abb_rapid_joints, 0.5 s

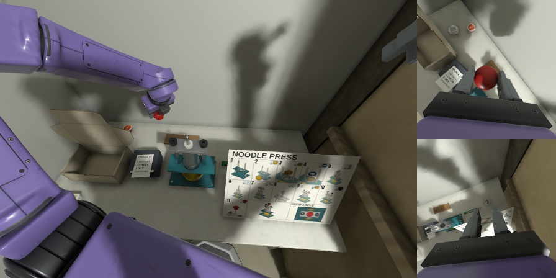R joints 156 42 66 90 83 108 3, 499 -199 574, 50 5 -87, 11 -99 0, 28. L joints 165 23 7 120 90 63 91, 488 364 284, 28 47 -84, 86 -52 0, 50. Torso joints 744. Base. Camera 121 25 693, 58 20 -79, 33 -94 0
T_ROB_R: MoveAbsJ [155.6,41.7,65.8,90.2,83.2,108.3,3.1], vmax, fine, tool0;
T_ROB_R: g_MoveTo 27.6;
T_ROB_L: MoveAbsJ [165.0,22.9,6.9,120.2,89.6,62.7,90.6], vmax, fine, tool0;
T_ROB_L: g_MoveTo 50.3;
Set_torso [743.8];
Set_base [0.0,0.0,0.0];

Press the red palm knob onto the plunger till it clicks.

T_ROB_R: MoveAbsJ [155.7,42.0,65.7,90.4,83.2,108.3,3.0], vmax, fine, tool0;
T_ROB_L: MoveAbsJ [170.3,35.8,30.9,130.3,80.4,88.0,82.5], vmax, fine, tool0;
T_ROB_L: g_MoveTo 40.3;
